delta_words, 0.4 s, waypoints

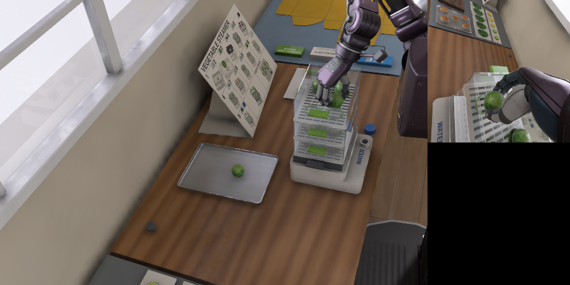R 216 775 961, 11 99 4, -92 12 -38, 31, tips 13 16 105, 20 59 105, 5 59 105, -8 36 47, -18 35 42. Base. Camera 1057, -9 67 73, 99 13 0

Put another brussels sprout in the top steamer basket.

R left 1 down 22 near 1 tipaway 0 close 14t501513498i499495499m500494498r500499501l500500500 B500500500
